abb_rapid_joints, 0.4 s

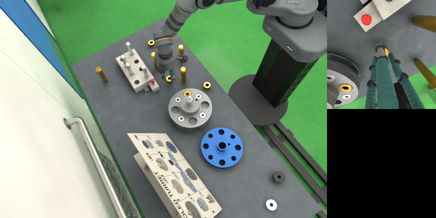R joints 44 -36 61 79 -12 47 -30, 614 -173 52, 0 0 -100, 17 -98 0, 37. Torso joints 819. Base. Camera 876 463 1122, -12 -42 -90, -86 49 -11
MoveAbsJ [44.3,-36.3,61.3,78.7,-12.2,46.6,-30.2], vmax, fine, tool0;
g_MoveTo 36.7;
Set_torso [818.7];
Set_base [0.0,0.0,0.0];

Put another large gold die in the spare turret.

MoveAbsJ [38.1,-35.5,54.1,76.8,-15.4,57.5,-27.5], vmax, fine, tool0;
g_MoveTo 27.9;
